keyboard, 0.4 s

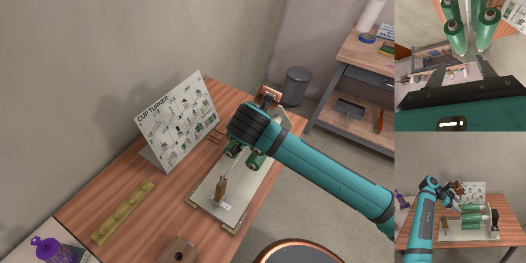R 215 577 509, 40 72 56, -81 0 58, 72. Base. Camera 948, 1 76 65, 100 -2 0

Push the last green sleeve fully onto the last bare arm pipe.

-
